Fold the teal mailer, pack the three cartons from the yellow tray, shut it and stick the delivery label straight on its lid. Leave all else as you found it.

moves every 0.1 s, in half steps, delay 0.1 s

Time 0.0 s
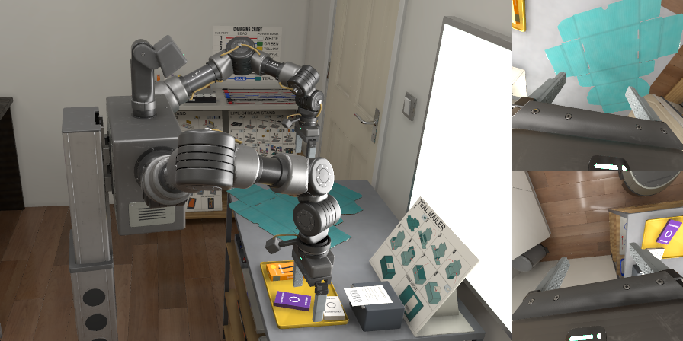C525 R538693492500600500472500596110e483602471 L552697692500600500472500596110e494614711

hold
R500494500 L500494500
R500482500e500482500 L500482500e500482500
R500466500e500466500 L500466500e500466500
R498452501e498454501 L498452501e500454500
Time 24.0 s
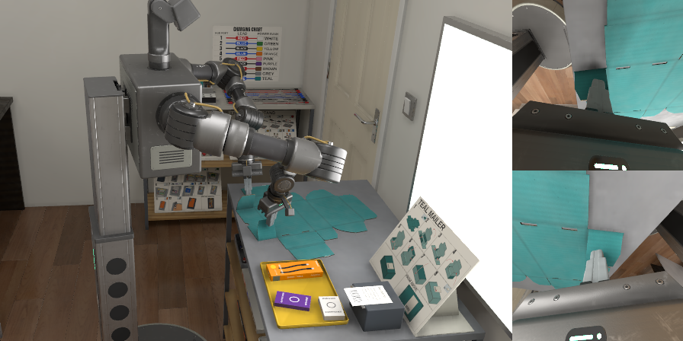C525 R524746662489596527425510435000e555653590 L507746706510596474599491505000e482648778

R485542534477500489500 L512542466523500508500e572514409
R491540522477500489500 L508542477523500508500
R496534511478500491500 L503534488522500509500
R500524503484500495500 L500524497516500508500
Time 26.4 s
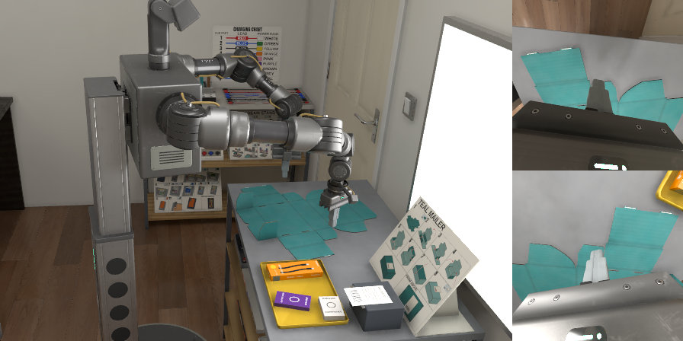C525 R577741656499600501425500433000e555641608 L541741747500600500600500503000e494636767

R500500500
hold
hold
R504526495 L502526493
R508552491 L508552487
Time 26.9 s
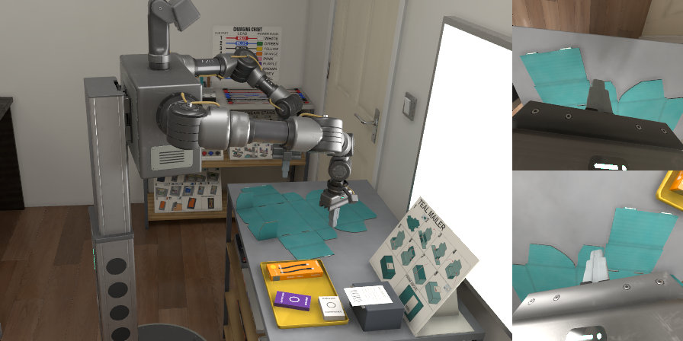C525 R577741656500600500425500433000e555641608 L541741747500600500600500503000e494636767

R508570491500498500500e489542516 L506570485501498502500
R508566497 L507566490
R503550498 L502550496
R498532501 L500532497
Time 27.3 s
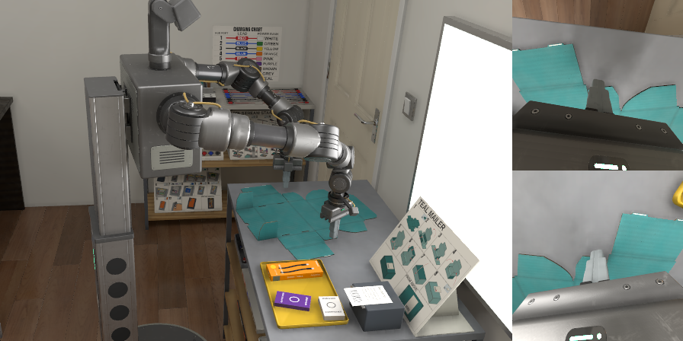C525 R579753655500600500426500433000e553649611 L543753745499600500600501504000e497645761

R496514508 L503514490
R492506516 L507504482
R490504520 L507504480
R491504519 L506502485
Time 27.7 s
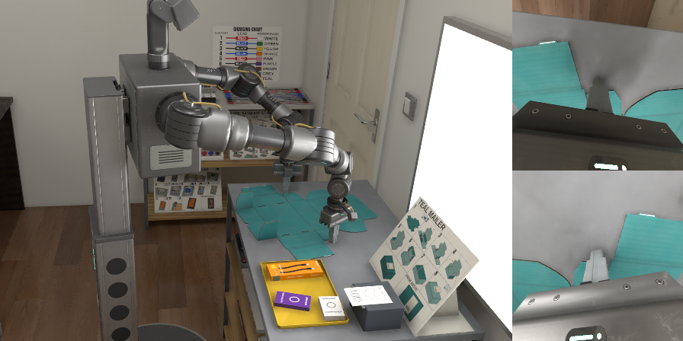C525 R579757655501600500426500433000e551652613 L543757743500600501600500504000e498649759

R493498518 L506498488
R493492518504500502500 L506492488496502498500
R494486515511498504500 L506484488489502496500
R494482512519498509500 L505480486481502491500
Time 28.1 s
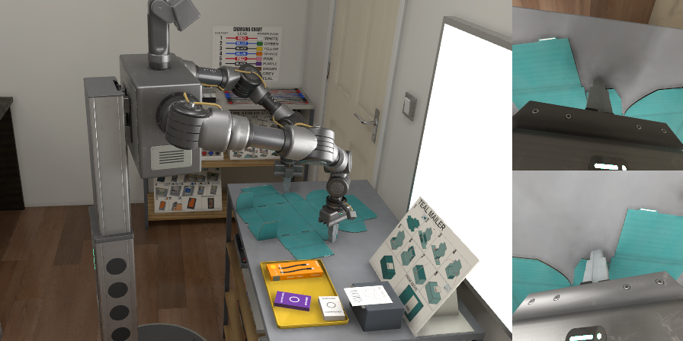C525 R579756656501600499425500433000e551652614 L543756743499600502600501504000e498648758

R492482513528498511500 L504480485472502489500
R492482513536500515500 L505482484464500485500
R492484516540500517500 L507484482461500484500e454506556
R491484519540498517500 L509486481460502483500e457508549
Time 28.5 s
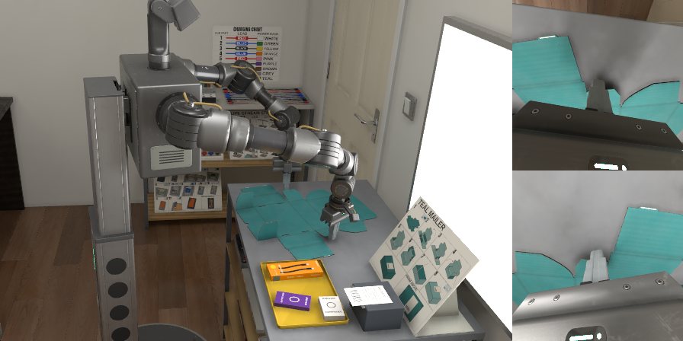C525 R578753657494599514425505434000e554651603 L543753743506599486600495505000e492647768

R489486523539498516500 L511486477461502484500e461516539
R487484530534498512500 L511484472466502485500
R484476539518498507500 L516476461482502493500
R482470543500500500500 L518470457500500500500
